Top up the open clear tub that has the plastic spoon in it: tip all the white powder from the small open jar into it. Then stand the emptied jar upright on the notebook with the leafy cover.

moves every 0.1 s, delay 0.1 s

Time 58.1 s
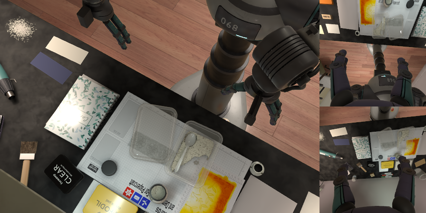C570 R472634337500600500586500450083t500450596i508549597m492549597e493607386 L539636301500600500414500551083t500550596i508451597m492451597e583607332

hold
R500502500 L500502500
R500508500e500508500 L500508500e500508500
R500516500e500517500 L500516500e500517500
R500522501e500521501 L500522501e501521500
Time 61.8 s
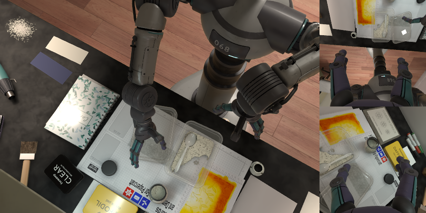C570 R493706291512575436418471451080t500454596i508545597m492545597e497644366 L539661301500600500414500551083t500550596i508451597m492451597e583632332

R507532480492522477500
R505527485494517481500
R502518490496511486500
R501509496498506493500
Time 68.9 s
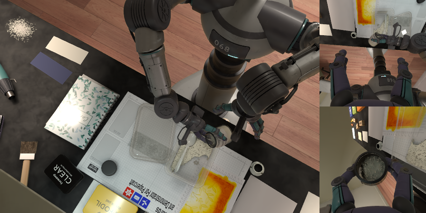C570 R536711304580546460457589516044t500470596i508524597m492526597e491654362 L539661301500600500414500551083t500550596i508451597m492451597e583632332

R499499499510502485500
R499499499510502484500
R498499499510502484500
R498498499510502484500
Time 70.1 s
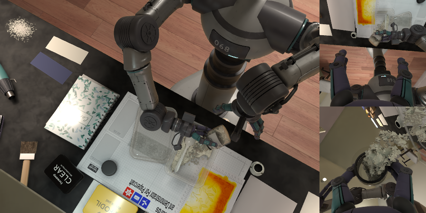C570 R534708303593500463523579557044t500470596i508524597m492526597e484670359 L539661301500600500414500551083t500550596i508451597m492451597e583632332

R497495498510502485500e499509498
R496494497510502484500e499508499
R495494497510502484500e498508500
R494493497509502484500
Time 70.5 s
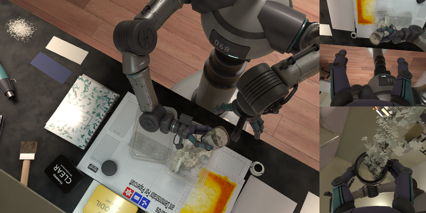C570 R533705301590484459541561567044t500470596i508524597m492526597e483674358 L539661301500600500414500551083t500550596i508451597m492451597e583632332

R494492497509502484500
R494491496510502485500
R494491496510502485500
R494490497510502484500
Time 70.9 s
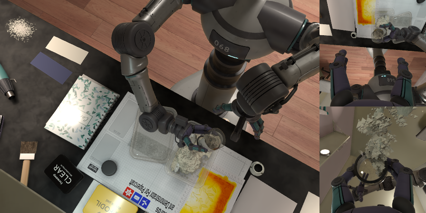C570 R530702300583471453555540573044t500470596i508524597m492526597e481677359 L539661301500600500414500551083t500550596i508451597m492451597e583633332

R494490497510502484500
R495490497509501486500
R496492497507501489500
R497495499504501494500
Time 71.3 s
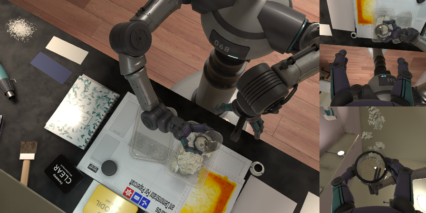C570 R527698298574460446563515576044t500470596i508524597m492526597e479678360 L539661301500600500414500551083t500550596i508451597m492451597e583633332

R499498500
hold
hold
hold
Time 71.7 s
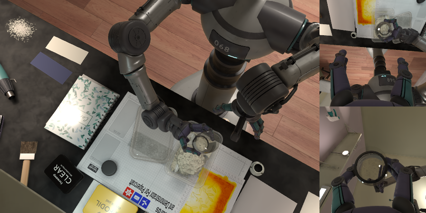C570 R526696298571458444565509576044t500470596i508524597m492526597e479678361 L539661301500600500414500551083t500550596i508451597m492451597e583633332

R500500500496499506500
R500499500491498513500
R497499501487498520500
R494499502484497526500
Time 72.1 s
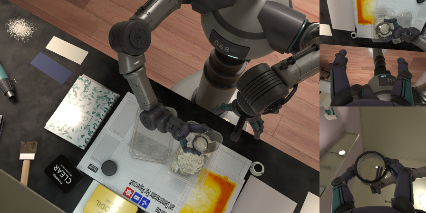C570 R526696298576461448562520576044t500470596i508524597m492526597e479677360 L539661301500600500414500551083t500550596i508451597m492451597e583633332

R488499504482496529500
R482498506482496529500
R476498509482496528500
R471499511481496528500
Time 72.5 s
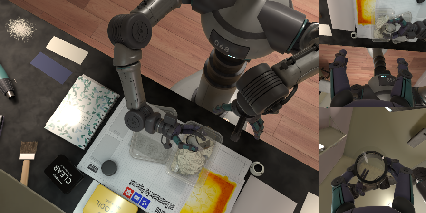C570 R522696299590483459542560568044t500470596i508524597m492526597e480671362 L539661301500600500414500551083t500550596i508451597m492451597e583633332

R466499514481495528500e496482510
R462499515482495528500
R458499516482495528500
R456500518481495528500
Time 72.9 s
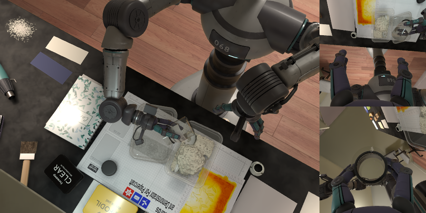C570 R507696305593511466507587549044t500470596i508524597m492526597e477663366 L539661301500600500414500551083t500550596i508451597m492451597e583632332

R454501519481494528500
R453502519481494528500
R452503519481494527500
R452504519481495527500
